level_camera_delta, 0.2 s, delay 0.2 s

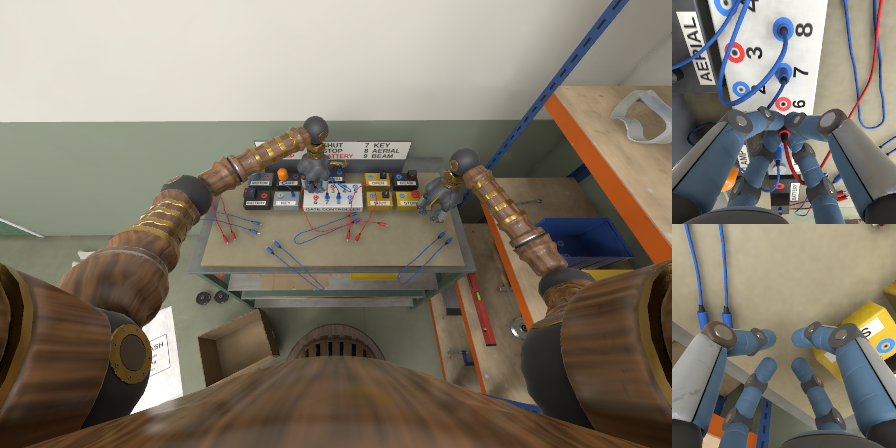R 387 821 525, 0 100 0, -1 0 100, 33, tips 0 -26 178, 26 0 179, 0 27 179, -26 0 178. L -87 791 625, -8 100 -3, 70 4 -71, 7, tips 0 13 179, 14 1 179, 1 -13 180, -13 0 180. Base. Head 0 60. Camera 920, 0 87 50, 100 0 0

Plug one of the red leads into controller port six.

R500500500500500500499t500500500i500500500m500500500r500500500 L500506499500500500493t500477485i468499477m499534475r533500475 B500500500 E501500
